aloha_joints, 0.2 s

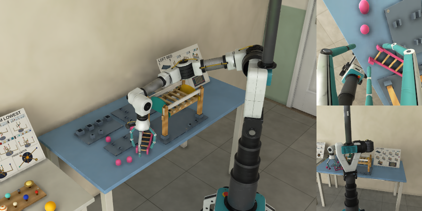R joints 76 1 -90 57 -105 80 -38, 572 140 43, 4 0 -100, 11 -99 1, 98, tips 0 -55 200, 48 27 200, -48 28 200. Torso joints 379. Base. Camera 93 1671 1296, 21 -83 -52, -97 -24 0
[1.329, 0.009, -1.579, 1.000, -1.832, 1.397, -0.666, 0.56, 0.000, -0.055, 0.200, 0.048, 0.027, 0.200, -0.048, 0.028, 0.200, 0.379, 0.000, 0.000, 0.000]

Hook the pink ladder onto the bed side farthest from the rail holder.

[1.295, -0.004, -1.595, 0.959, -1.850, 1.358, -0.684, 0.56, 0.000, -0.055, 0.200, 0.048, 0.028, 0.200, -0.048, 0.027, 0.200, 0.379, 0.000, 0.000, 0.000]
